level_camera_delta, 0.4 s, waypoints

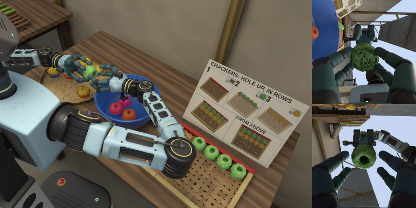R -192 672 727, -88 9 46, -46 0 -89, 54, tips 19 -35 131, 19 35 131, -19 35 131, -19 -35 131. L -238 676 752, 89 -8 -46, -7 -100 4, 38, tips 19 27 131, 19 -28 131, -19 -28 131, -19 29 131. Base. Camera 908, 5 75 66, 100 -6 0

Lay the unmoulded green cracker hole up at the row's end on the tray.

R479501510500500500490t499505500i500495500m500495500r500505500 L500500500500500500485t500493498i501512497m501513497r501487497 B500500500
